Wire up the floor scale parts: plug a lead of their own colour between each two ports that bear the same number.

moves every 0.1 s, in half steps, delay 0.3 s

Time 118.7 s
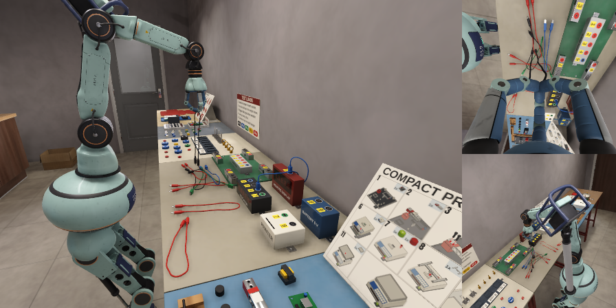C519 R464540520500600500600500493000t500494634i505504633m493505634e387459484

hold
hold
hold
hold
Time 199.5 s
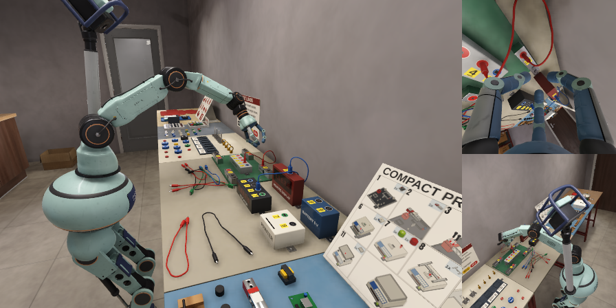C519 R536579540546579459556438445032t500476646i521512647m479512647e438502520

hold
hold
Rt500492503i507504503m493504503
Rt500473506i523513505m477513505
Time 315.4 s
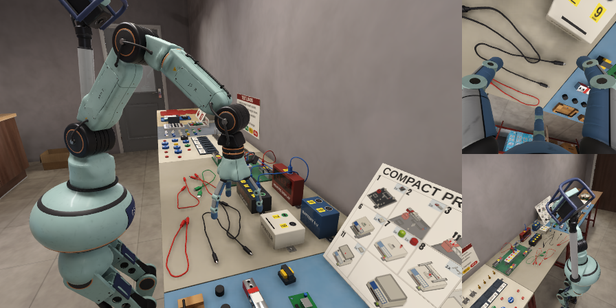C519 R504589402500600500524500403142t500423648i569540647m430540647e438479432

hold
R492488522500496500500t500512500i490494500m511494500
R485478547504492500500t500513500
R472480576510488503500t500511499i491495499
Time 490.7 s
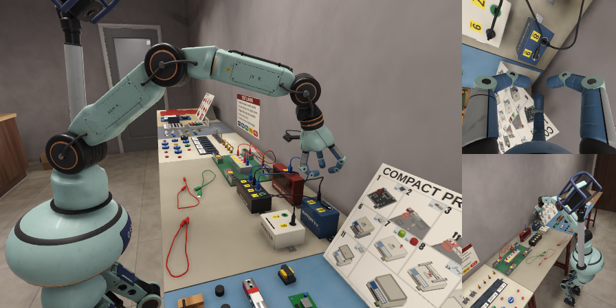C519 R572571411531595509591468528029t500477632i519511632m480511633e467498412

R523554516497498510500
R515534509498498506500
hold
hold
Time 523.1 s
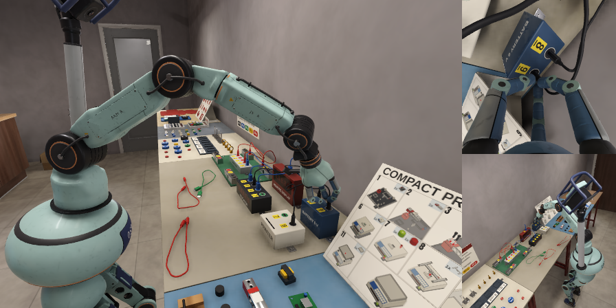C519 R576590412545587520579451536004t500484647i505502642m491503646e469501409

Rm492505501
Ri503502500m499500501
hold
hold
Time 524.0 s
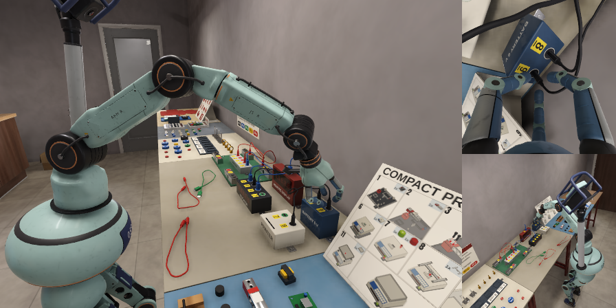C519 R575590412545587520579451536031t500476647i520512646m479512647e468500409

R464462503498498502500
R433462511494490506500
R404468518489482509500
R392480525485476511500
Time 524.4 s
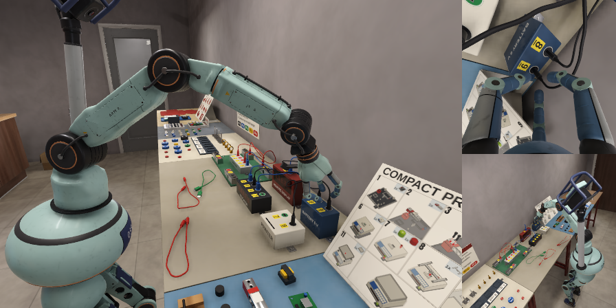C519 R571584412545587520579451536032t500476647i521512646m479512647e464494410

R389490529483470511500
R389498531483466511500
R389504531483462513500
R389508531483460513500
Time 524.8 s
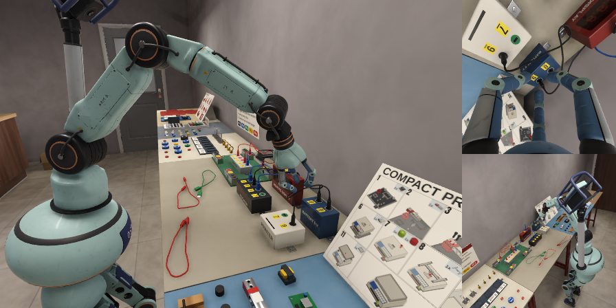C519 R548579417536592517574461554032t500476647i521512646m479512647e450479414

R391512531483458513500
R391514531485456513500
R391516533487456513500
R391520533487454513500
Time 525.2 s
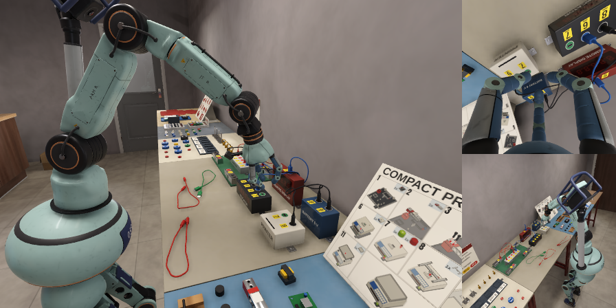C519 R524581423525596514557474578032t500476647i521512646m479512647e438470418

R393522534487454513500
R393526534489454513500
R399528532493458515500
R422526524495470514500
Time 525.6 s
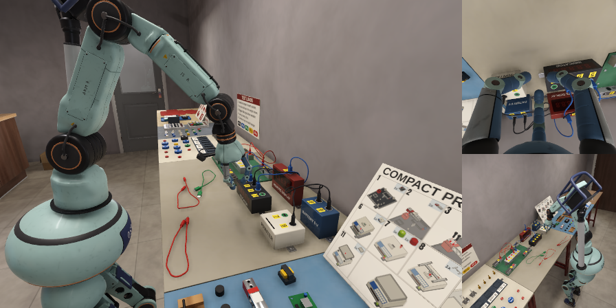C519 R499585430512599510528487595032t500476647i521512646m479512647e427465421

R453522514497484512500
R479514508
hold
R500500500
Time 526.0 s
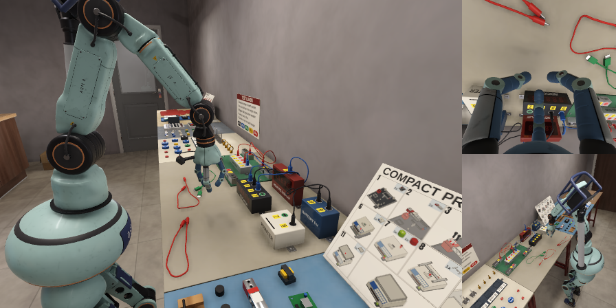C519 R482590435502600507507493599032t500476647i521512646m479512647e423464422

R500500500500498500500
R500500500
hold
hold
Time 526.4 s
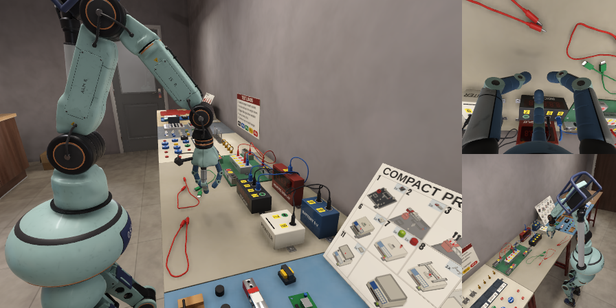C519 R481591435500600507506493600032t500476647i521512646m479512647e424464423

B500503500
B500508500
B500514500
B500520499
B500525499
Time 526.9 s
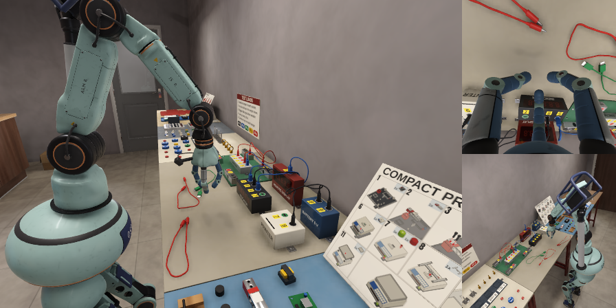C519 R481591436500600507506493600032t500476647i521512646m479512647e423464424

B500529499
B500531499
B500533499
B500535500
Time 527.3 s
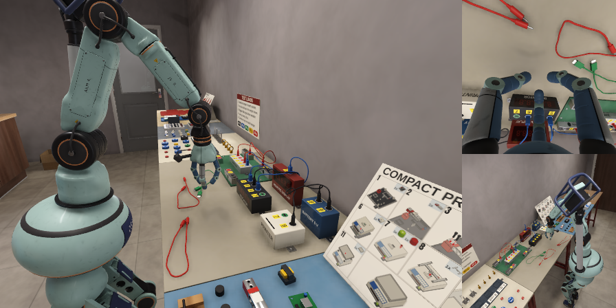C519 R478591446500600507506493600032t500476647i521512646m479512647e420464434

B500535500
B500534499
B500532499
B500529499
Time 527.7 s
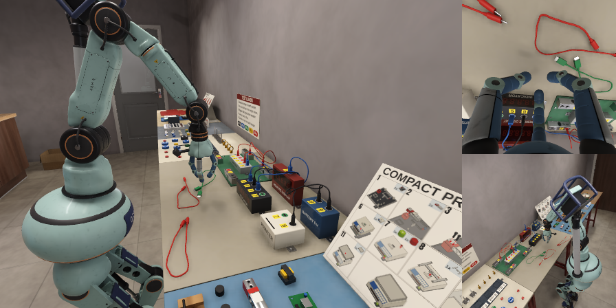C519 R474591461500600507506493600032t500476647i521512646m479512647e416464449

B500526499
B500522499
B500516500
B500511500
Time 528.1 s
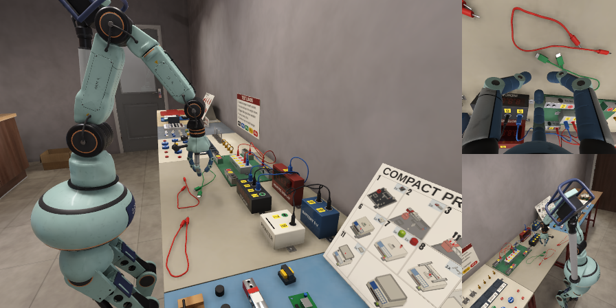C519 R470591474501600507507493600032t500476647i521512646m479512647e413464461

hold
hold
hold
hold
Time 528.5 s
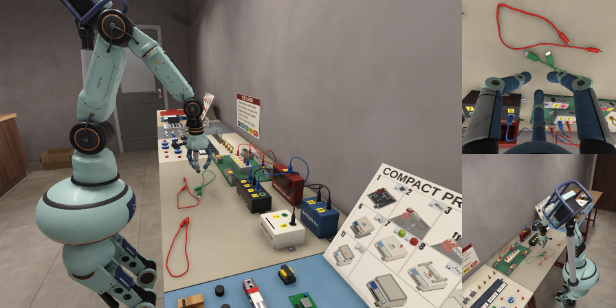C519 R469591479501600507507493600032t500476647i521512646m479512647e411464466

hold
R500512500500500496500t500497500i502501500m498501500
R498526498500500494500i503501500
R498548498
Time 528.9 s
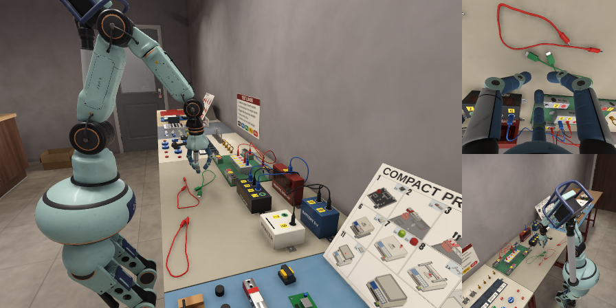C519 R469591478501600507507493600032t500476647i521512646m479512647e411464466

R498566500t500499500
R500560500500500502500
R500540500500500504500
R500518500
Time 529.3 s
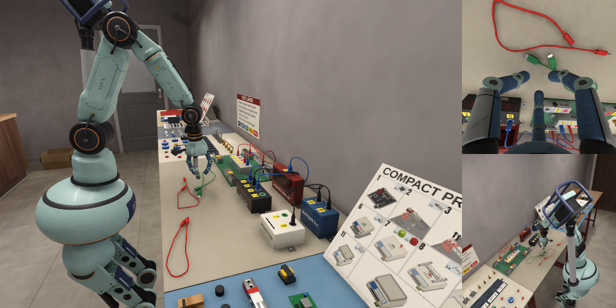C519 R469601478503600507506492600037t500473647i523513646m477513647e418467467

R500504500
hold
hold
hold
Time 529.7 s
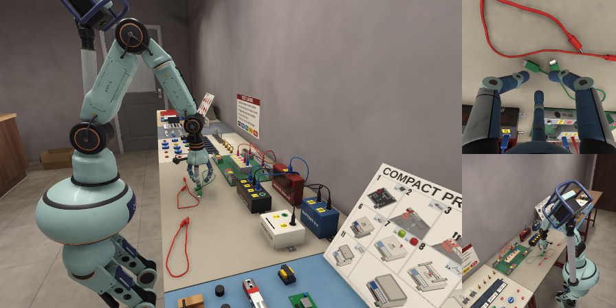C519 R469606478501600507507493600037t500473647i523513646m477513647e423470468

Rt500489500i495497500m505497500
hold
hold
hold
hold
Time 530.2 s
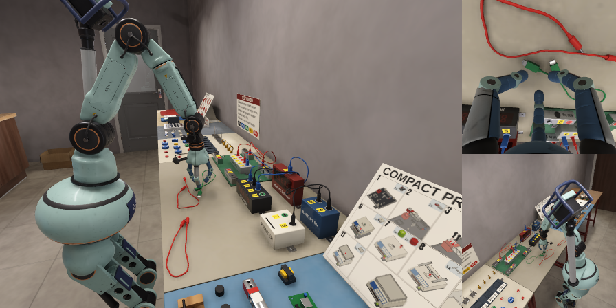C519 R469606478501600507507493600038t500464647i520511647m481511647e423470468

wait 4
R500514500500502502500
R498528502
R498532502500502500500
R498532502
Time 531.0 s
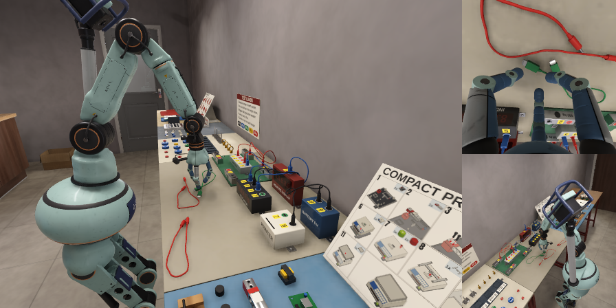C519 R469607478501600507507493600037t500462647i519510646m482510647e424470468

R498526502
R500520500
R500514500
R500512500
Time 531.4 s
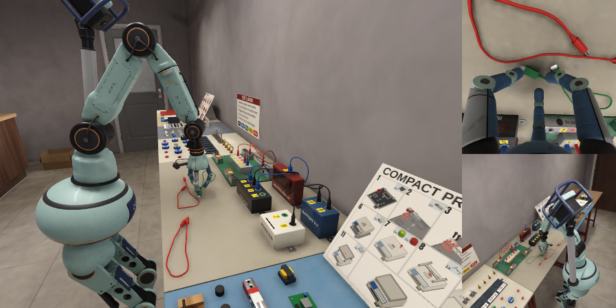C519 R468614478501600507508493599037t500462647i519510646m482510647e430474469

hold
hold
Rt500501500i501501501
Ri501502502
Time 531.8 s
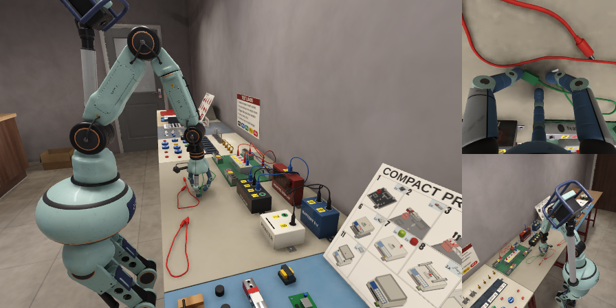C519 R468617478501600507508493599037t500462647i518510646m482510647e432475469

Rt500502500i492496501m508495500
Ri489494497m512493496
Rt500502500i489493496m513493495
Rm513493494
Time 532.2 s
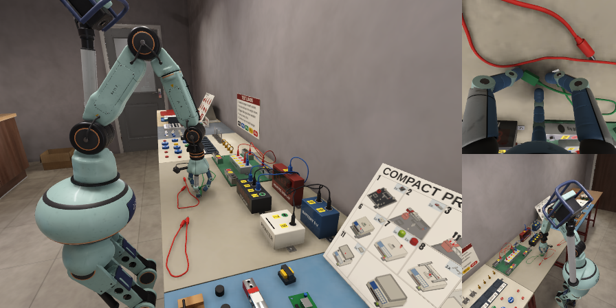C519 R468617478501600507508493599036t500462647i517510647m482510647e432475469

Ri494497497m513493493
R500502500m514493491
Rt500502499m512494492
hold
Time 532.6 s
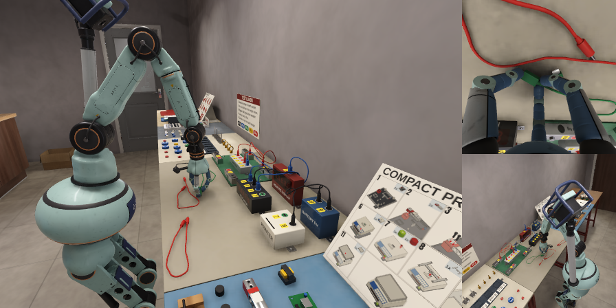C519 R468617478501600507508493599022t500463647i510505645m492504645e432475469

Rt500503499i492499497
Rt500504499
hold
hold
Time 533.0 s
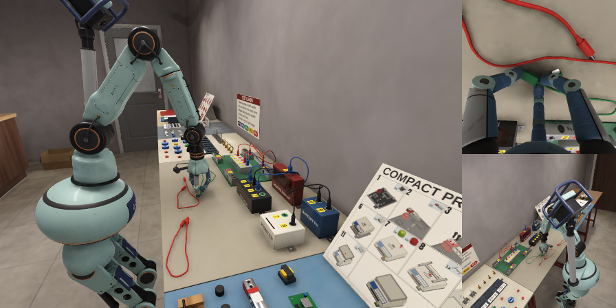C519 R468617478501600507508493599022t500462646i510504645m493504644e432475469

R500478500
R500456500
R498448500t500499501
R498452500t500496501m510497494
R500470500t500495502
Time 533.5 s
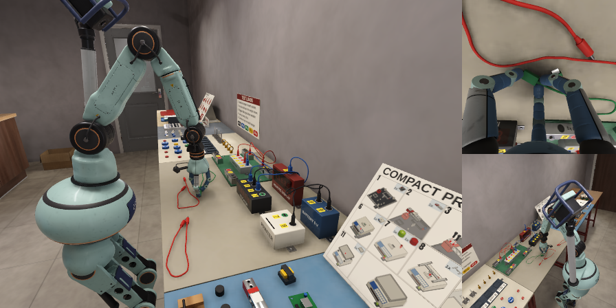C519 R468612478501600507508493599019t500465646i511504646m494502643e428473469

Rt500498501
hold
Rt500502499
hold
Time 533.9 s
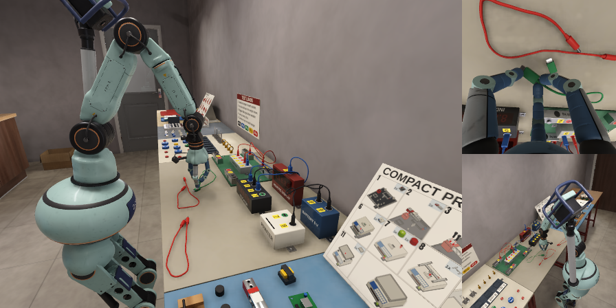C519 R468605478501600507508493599022t500461647i511503646m494502643e422469468

hold
hold
Rt500515500
Rt500511503
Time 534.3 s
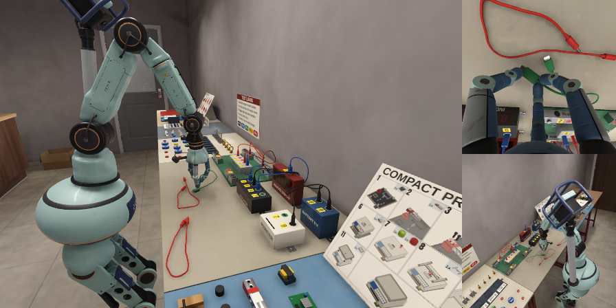C519 R468605478501600507508493599021t500462647i511503646m494502643e422469468

Rt500508504
Rt500510502
Rt500516498
Rt500524492
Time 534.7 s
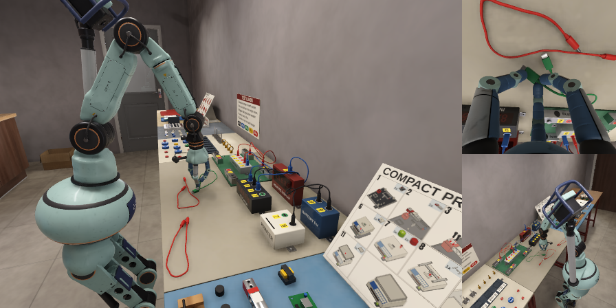C519 R468605478501600507508493599015t500471650i511504646m494502643e422469468

Rt500524490i491497496m510495494
hold
Rt500503495
Rt500500496
